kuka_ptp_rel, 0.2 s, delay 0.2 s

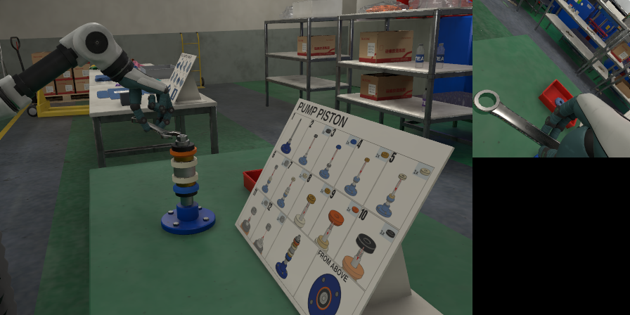R joints 23 21 99 24 -81 -3, 549 -337 1002, 5 -2 -100, 99 11 5, 14, tips 15 31 124, 24 60 125, 7 60 125, -10 43 56, -22 42 51. Torso joints 444. Base. Camera 333 -1316 1209, 38 88 -29, 91 -40 -4

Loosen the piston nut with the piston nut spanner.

PTP_REL {A1 0.62, A2 0.74, A3 -1.34, A4 0.85, A5 0.64, A6 -0.46}
GRIP(0.1)
